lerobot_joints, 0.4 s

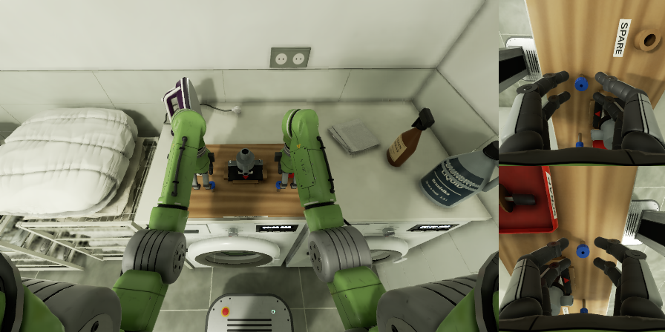R joints -9 -11 75 45 126 140 -46, 513 -130 105, 0 0 -100, -100 -1 0, 37, tips 18 -27 147, 18 27 147, -18 27 146, -18 -27 146. L joints -6 -12 76 46 55 -141 -119, 510 156 106, 0 0 -100, 100 1 0, 38, tips 18 27 146, 18 -27 147, -18 -27 147, -18 27 147. Torso joints 805. Base. Head 0 54. Camera 106 0 747, 58 0 -81, 0 -100 0
{"right_j1.pos": -8.8, "right_j2.pos": -10.6, "right_j3.pos": 74.9, "right_j4.pos": 44.9, "right_j5.pos": 125.8, "right_j6.pos": 140.5, "right_j7.pos": -45.9, "right_grip.pos": 30, "right_thumb_x.pos": 18.4, "right_thumb_y.pos": -26.6, "right_thumb_z.pos": 146.9, "right_index_x.pos": 18.4, "right_index_y.pos": 26.6, "right_index_z.pos": 146.7, "right_middle_x.pos": -18.4, "right_middle_y.pos": 26.8, "right_middle_z.pos": 146.3, "right_ring_x.pos": -18.4, "right_ring_y.pos": -26.9, "right_ring_z.pos": 146.5, "left_j1.pos": -5.7, "left_j2.pos": -12.2, "left_j3.pos": 75.8, "left_j4.pos": 46.0, "left_j5.pos": 54.9, "left_j6.pos": -141.4, "left_j7.pos": -119.0, "left_grip.pos": 30, "left_thumb_x.pos": 18.4, "left_thumb_y.pos": 26.9, "left_thumb_z.pos": 146.3, "left_index_x.pos": 18.4, "left_index_y.pos": -27.2, "left_index_z.pos": 146.5, "left_middle_x.pos": -18.4, "left_middle_y.pos": -26.7, "left_middle_z.pos": 146.6, "left_ring_x.pos": -18.4, "left_ring_y.pos": 26.9, "left_ring_z.pos": 146.6, "t1.pos": 805.3, "forward.pos": 0.0, "left.pos": 0.0, "turn_left.pos": 0.0, "pan.pos": -0.1, "tilt.pos": 54.4}

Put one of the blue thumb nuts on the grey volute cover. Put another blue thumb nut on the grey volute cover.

{"right_j1.pos": -8.7, "right_j2.pos": -10.7, "right_j3.pos": 70.5, "right_j4.pos": 47.3, "right_j5.pos": 128.8, "right_j6.pos": 136.4, "right_j7.pos": -43.0, "right_grip.pos": 30, "right_thumb_x.pos": 18.4, "right_thumb_y.pos": -27.1, "right_thumb_z.pos": 147.1, "right_index_x.pos": 18.4, "right_index_y.pos": 27.0, "right_index_z.pos": 146.8, "right_middle_x.pos": -18.4, "right_middle_y.pos": 27.3, "right_middle_z.pos": 146.6, "right_ring_x.pos": -18.4, "right_ring_y.pos": -26.9, "right_ring_z.pos": 146.9, "left_j1.pos": -5.8, "left_j2.pos": -12.4, "left_j3.pos": 71.6, "left_j4.pos": 48.3, "left_j5.pos": 51.9, "left_j6.pos": -137.3, "left_j7.pos": -122.0, "left_grip.pos": 30, "left_thumb_x.pos": 18.4, "left_thumb_y.pos": 26.5, "left_thumb_z.pos": 146.3, "left_index_x.pos": 18.4, "left_index_y.pos": -26.8, "left_index_z.pos": 146.5, "left_middle_x.pos": -18.4, "left_middle_y.pos": -26.3, "left_middle_z.pos": 146.5, "left_ring_x.pos": -18.4, "left_ring_y.pos": 26.5, "left_ring_z.pos": 146.5, "t1.pos": 805.3, "forward.pos": -0.1, "left.pos": 0.1, "turn_left.pos": 0.0, "pan.pos": 0.0, "tilt.pos": 54.4}
